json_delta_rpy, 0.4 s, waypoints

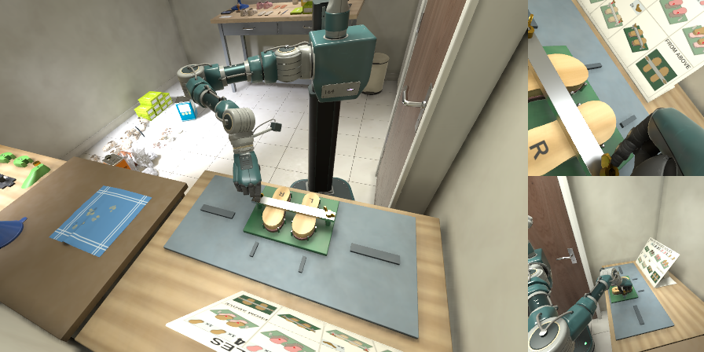R 482 -293 88, -1 -1 -100, 99 14 -1, 3, tips 15 35 124, 15 64 126, 6 44 64, -10 42 58, -22 41 52. Base. Camera 976 -195 647, -71 -10 -70, -2 99 -12

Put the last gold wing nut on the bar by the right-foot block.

{"arm": {"position": {"x": -4.0, "y": -0.1, "z": 2.0}, "grip": 0.07, "thumb": {"thumb_x": -0.1, "thumb_y": -3.1, "thumb_z": 0.1}, "index": {"index_x": -0.3, "index_y": 2.6, "index_z": -0.2}, "middle": {"middle_x": -0.1, "middle_y": 0.0, "middle_z": -0.1}, "ring": {"ring_x": 0.8, "ring_y": -0.6, "ring_z": 0.3}, "little": {"little_x": 0.8, "little_y": -0.9, "little_z": -0.1}}, "base": {"forward": -0.3, "left": 0.4, "turn_left": 0.1}}
